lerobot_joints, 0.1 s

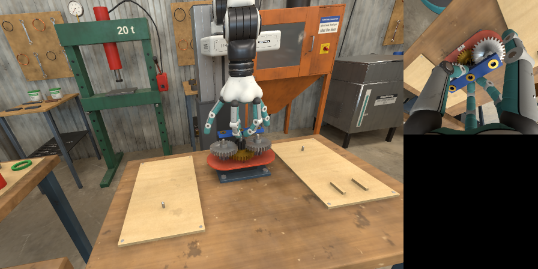R joints 16 45 105 0 30 -11, 557 -138 127, 0 0 -100, 100 -7 0, 22, tips 0 -20 146, 89 -29 145, 11 15 145, -10 16 145, -89 -29 145. Torso joints 886. Base. Camera 1002 -324 350, -89 15 -43, 21 97 -8
{"j1.pos": 15.6, "j2.pos": 44.6, "j3.pos": 105.1, "j4.pos": 0.0, "j5.pos": 30.1, "j6.pos": -11.4, "grip.pos": 14, "thumb_x.pos": 0.0, "thumb_y.pos": -20.0, "thumb_z.pos": 145.6, "index_x.pos": 89.2, "index_y.pos": -29.0, "index_z.pos": 145.3, "middle_x.pos": 10.6, "middle_y.pos": 15.5, "middle_z.pos": 145.2, "ring_x.pos": -10.4, "ring_y.pos": 15.6, "ring_z.pos": 145.3, "little_x.pos": -89.0, "little_y.pos": -29.0, "little_z.pos": 145.0, "t1.pos": 886.2, "forward.pos": 0.0, "left.pos": 0.0, "turn_left.pos": 0.0}

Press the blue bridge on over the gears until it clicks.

{"j1.pos": 15.5, "j2.pos": 44.6, "j3.pos": 105.2, "j4.pos": -0.1, "j5.pos": 30.1, "j6.pos": -11.2, "grip.pos": 5, "thumb_x.pos": 0.0, "thumb_y.pos": 5.9, "thumb_z.pos": 128.6, "index_x.pos": 89.1, "index_y.pos": -29.0, "index_z.pos": 145.4, "middle_x.pos": 2.3, "middle_y.pos": -5.2, "middle_z.pos": 132.3, "ring_x.pos": -1.5, "ring_y.pos": -5.3, "ring_z.pos": 131.4, "little_x.pos": -89.6, "little_y.pos": -29.4, "little_z.pos": 145.0, "t1.pos": 886.2, "forward.pos": 0.0, "left.pos": 0.0, "turn_left.pos": 0.0}
